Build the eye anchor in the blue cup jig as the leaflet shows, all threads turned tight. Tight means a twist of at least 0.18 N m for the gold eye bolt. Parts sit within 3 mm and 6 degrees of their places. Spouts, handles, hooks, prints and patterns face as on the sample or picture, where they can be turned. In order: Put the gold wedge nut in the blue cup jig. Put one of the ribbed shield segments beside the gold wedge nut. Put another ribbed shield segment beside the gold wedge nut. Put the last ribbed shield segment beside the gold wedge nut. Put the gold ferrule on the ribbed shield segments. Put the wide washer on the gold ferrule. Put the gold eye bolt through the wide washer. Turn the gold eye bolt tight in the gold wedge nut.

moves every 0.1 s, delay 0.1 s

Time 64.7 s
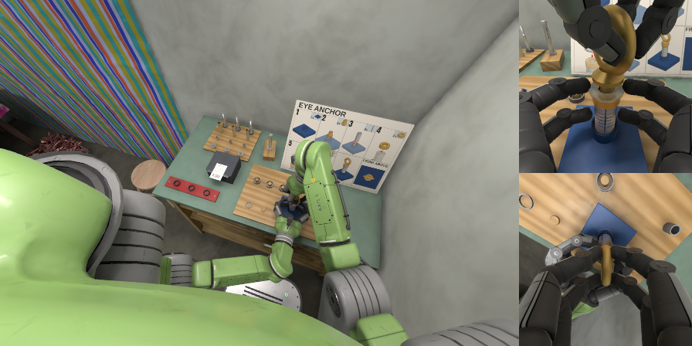C559 R533670325500600502596500528005t518491647i518512647m482511646r482489646e546619248 L533687327532518593594500467031t518524631i518477630m482478630r482522630e445641259

R500499499500525500500
R500499499500538500500
R499500499500549500500
R499500499500557500500i500479489m500481491
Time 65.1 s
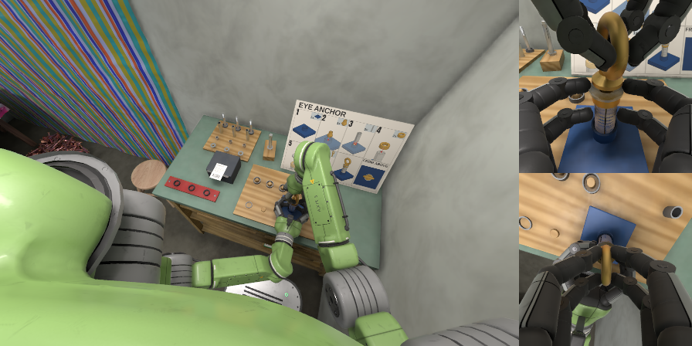C559 R533670325501600502599500488005t518491647i518512647m482511646r482489646e546622249 L533687327532518593594500467031t518524631i518477631m482479630r482521630e445641259

R499500499500560500500
R500500499500562500500
R500500499500562500500
R500500499500562500500
